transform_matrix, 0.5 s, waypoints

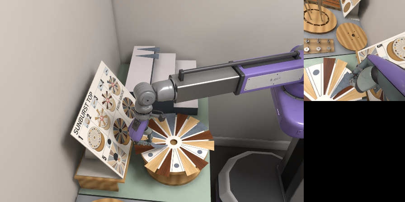R 680 321 218, -34 -26 -90, 65 63 -43, 0, tips 14 41 122, 23 52 120, 6 51 123, -8 29 64, -17 31 56. Base. Camera 544 1002 1109, 12 -71 -69, -99 -12 -4
matrix: -0.680 0.650 -0.339 0.680 0.732 0.629 -0.262 0.321 0.043 -0.427 -0.903 0.218; gripper: 0.000; thumb: 0.014 0.041 0.122; index: 0.023 0.052 0.120; middle: 0.006 0.051 0.123; ring: -0.008 0.029 0.064; little: -0.017 0.031 0.056
base: 0.000 0.000 0.000

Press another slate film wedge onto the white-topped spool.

matrix: -0.680 0.650 -0.339 0.695 0.732 0.629 -0.262 0.334 0.043 -0.427 -0.903 0.193; thumb: 0.014 0.055 0.116; index: 0.022 0.047 0.119; middle: 0.005 0.041 0.118; ring: -0.008 0.028 0.064; little: -0.016 0.031 0.057
